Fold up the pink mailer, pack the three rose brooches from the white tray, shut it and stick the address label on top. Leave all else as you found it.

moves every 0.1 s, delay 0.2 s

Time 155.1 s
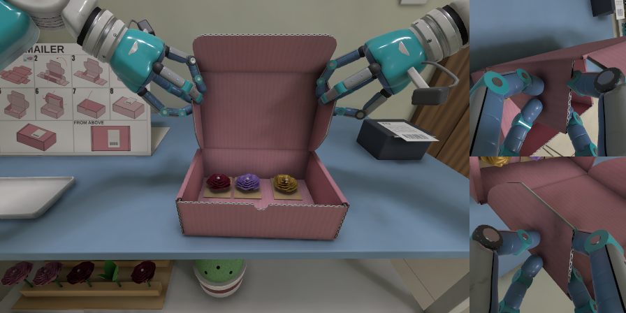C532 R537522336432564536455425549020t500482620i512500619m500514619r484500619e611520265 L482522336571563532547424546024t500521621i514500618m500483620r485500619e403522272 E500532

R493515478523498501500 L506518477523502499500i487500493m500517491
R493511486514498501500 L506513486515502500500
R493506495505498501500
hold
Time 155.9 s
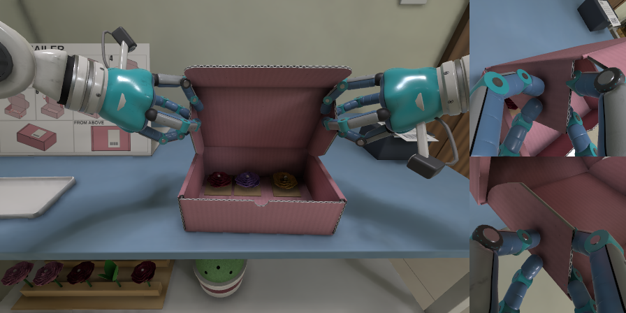C532 R537527328434547558455413520020t500482620i512500619m500514619r484500619e614531246 L481526328571547553545412517024t500521621i514500618m500483619r485500619e399535253 E500532

R493522478524497500500 L506524480524502500500
R493522482523497500500 L506525484523502500500
R493522487520497500500 L507524488521502500500
R492520489518497501500 L507522490518502500500e500505477
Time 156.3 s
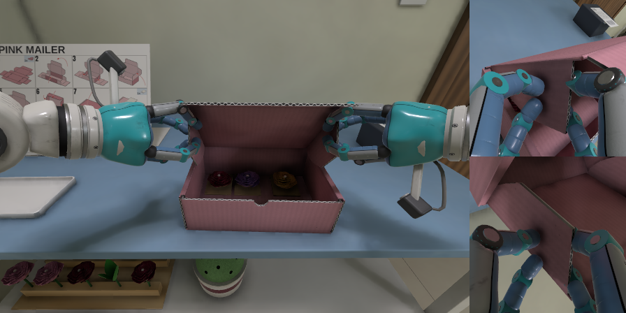C532 R537533322434530569454411494019t500482620i512500619m500514619r484500619e613536231 L481533322571529564545411491024t500521621i514500618m500484619r485500619e397540240 E500532

R492516492514497501500 L507518492514502500500e501503486
R493512494509497500500 L507514495510502501500e501502493
R493507497504497500500 L507509497e502501499
L507504499e502501503
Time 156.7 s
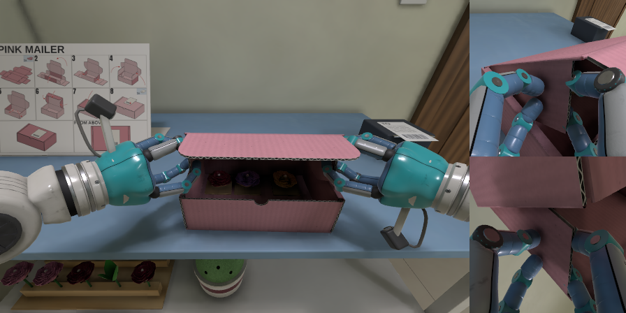C532 R537539318434511574454416472019t500482620i512500619m500514619r484500619e614537220 L481540319571511570544416468023t500521621i514500618m500484619r485500619e396543228 E500532

R493497501494497500500 L507498501494502501500e505501506
R493491503489497500500 L507492503489502501500e508502510
R493488506485497501500 L507489506485502501500
R494487506484497500500m500485492r516500492 L506488506484503502500t500490495i490500495m500512494r511500494
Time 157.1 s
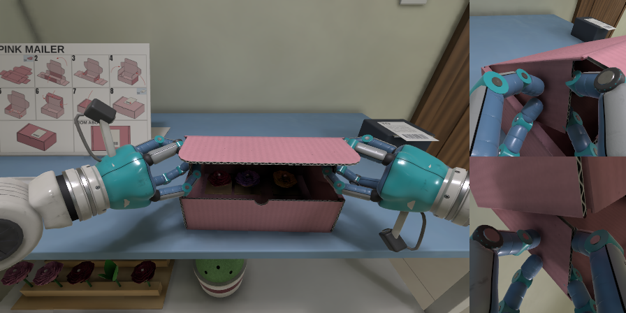C532 R537539319434512574454415473019t500482620i512500619m500514619r484500619e614537220 L481539319571512569544416470023t500521621i514500618m500484619r485500619e397543227 E500532

R499494501489495496500t500505497i496500497m500493496r509500496 L501494502490505505500t500496499i496500499m500504499r504500499
R504502495495493493500t500493502i510500503m500508502r494500502 L497501496496508507500t500501500i501500500m500499500r499500500
R504506488497493492500t500485503i521500505m500519504r483500504 L496505491498507508500t500502500i502500500m500498500r498500500
R503506486497494493500t500483503i522500504m500520503r480500504 L497505490498506508500t500502499i504500500m500496500r497500499
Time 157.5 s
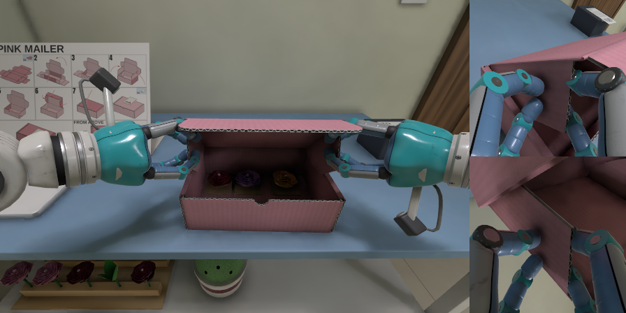C532 R537536320433526569451414485019t500482620i513500619m500515620r484500619e613537224 L481535320572526564547414481024t500522622i514500618m500484619r485500620e398542232 E500532

R501504486496496495500i517500502m500517502r485500503e507494497 L497503490496504506500t500504500i505500501m500495501r496500500
R500501487495498497500i508500501m500507501r493500501e503497496 L498500491495503503500t500511501i515500504m500488503r485500502
R501498485496497501500i502500500m500502500e508494494 L498498488496503500500t500513502i520500505m500487503r482500502
R504497483498495503500e516488491 L495496485498504497500t500512501i518500504m500488503r481500502
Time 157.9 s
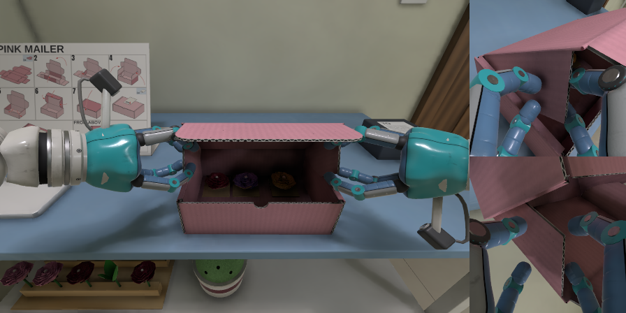C532 R538538314431536563445418487055t500466623i534500623m500534623r467500623e619533225 L480538315574535558553417482032t500525621i518500618m500480619r480500620e392539235 E500532

R511496483500495504500m500499500 L488495485499505496500t500503501i508500502r492500501
R519495485501496503500 L479495487500504497500m500496501r499500501
R529493488500498502500 L470494490t500497500
R534493491497499500500t500495501i504500500m500504500r495500500 L467490492501502501500t500504500i505500500m500492500r496500500
